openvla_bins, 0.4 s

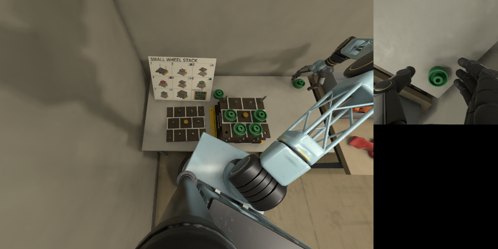R 853 -311 928, -2 33 95, -55 -79 26, 100, tips 0 -63 176, 30 60 178, 0 61 178, -30 60 178. Base. Camera 868, 0 -33 -94

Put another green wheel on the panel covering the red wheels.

155 107 147 128 128 129 168 128 128 128 128 128 128 128 128 128 128 128 128 128 128 128
